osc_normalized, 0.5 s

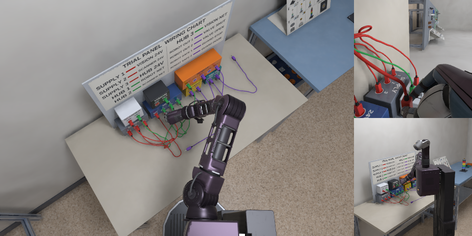R 207 -570 183, 52 -53 -67, 73 68 3, 3, tips 13 28 104, 13 50 106, 6 37 53, -9 36 47, -18 35 42. Base. Camera 137 -88 1322, 2 -38 -92, -100 -2 -1

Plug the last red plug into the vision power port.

[0.123, -0.180, -0.179, -0.004, 0.001, -0.115, 1.00, 0.000, 0.000, 0.000, 0.000, 0.000, 0.000, 0.000, 0.000, 0.000, 0.000, 0.000, 0.000, 0.000, 0.000, 0.000, 0.000, 0.000, 0.000]
